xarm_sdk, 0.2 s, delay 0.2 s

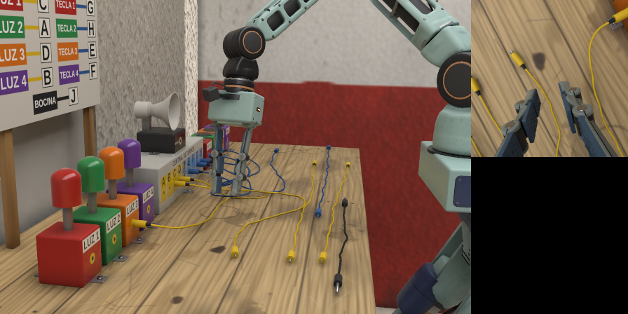R 504 103 913, 7 25 -96, 96 -28 0, 30. Base. Camera 348 1149 1205, 13 -97 -22, -99 -14 1
arm.set_servo_cartesian([504.2, 102.8, 913.3, -179.9, -15.3, 73.5])
arm.set_gripper_position(183)
base.move(0.0, 0.0, 0.0)

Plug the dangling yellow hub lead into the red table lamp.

arm.set_servo_cartesian([481.9, 158.4, 896.6, -180.0, -15.1, 90.8])
base.move(0.2, 0.0, 0.0)
